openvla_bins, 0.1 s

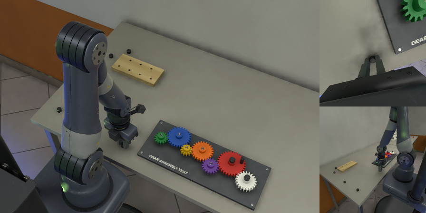R -130 131 1381, 0 62 79, 80 47 -37, 18. Base. Camera 1177, 0 -62 -78

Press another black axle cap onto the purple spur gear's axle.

128 128 128 128 128 128 0 128 128 128
